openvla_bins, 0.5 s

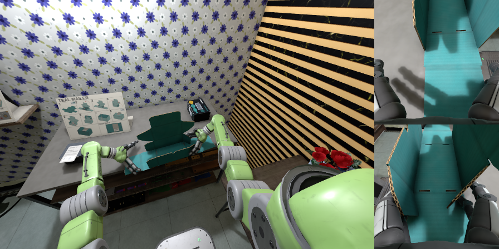R 9 144 848, -72 64 27, -35 -67 65, 124, tips 19 -67 148, 18 73 147, -18 54 149, -18 -61 150. L -312 207 803, 65 30 70, 32 73 -60, 126, tips 18 101 127, 18 -102 129, -18 -103 129, -18 105 127. Base. Camera 1524, 0 -72 -70

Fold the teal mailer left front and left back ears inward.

128 128 128 128 128 128 220 128 128 128 128 128 128 128 128 128 128 128 128 134 126 99 108 133 124 255 128 128 128 128 128 128 128 128 128 128 128 127 128 128 128
